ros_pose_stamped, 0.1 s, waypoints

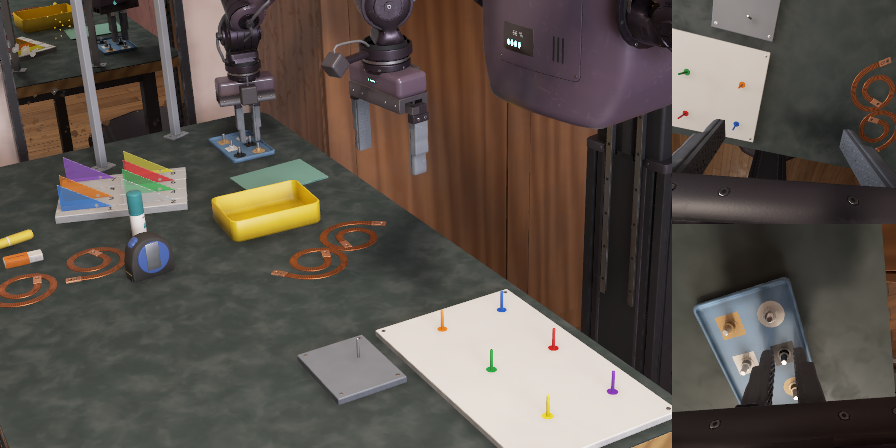R 191 -748 25, 0 0 -100, -94 34 0, 18. L 374 -35 248, 0 0 -100, 0 -100 0, 110. Base. Camera 1212 1092 811, -50 -75 -43, -82 57 -6
right_pose: {position: {x: 0.1907, y: -0.7481, z: 0.0245}, orientation: {x: -0.574, y: 0.819, z: -0.001, w: 0.002}}
right_gripper: {position: 0.0178}
left_pose: {position: {x: 0.3740, y: -0.0349, z: 0.2478}, orientation: {x: -1.000, y: 0.000, z: 0.001, w: 0.002}}
left_gripper: {position: 0.1100}
base: {forward: 0.0000, left: 0.0000, turn_left: 0.000}

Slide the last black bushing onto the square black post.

right_pose: {position: {x: 0.1907, y: -0.7481, z: 0.0645}, orientation: {x: -0.574, y: 0.819, z: -0.002, w: 0.002}}
right_gripper: {position: 0.0578}
left_pose: {position: {x: 0.3740, y: -0.0347, z: 0.2487}, orientation: {x: -1.000, y: 0.000, z: 0.001, w: 0.001}}
base: {forward: 0.0005, left: 0.0001, turn_left: -0.001}
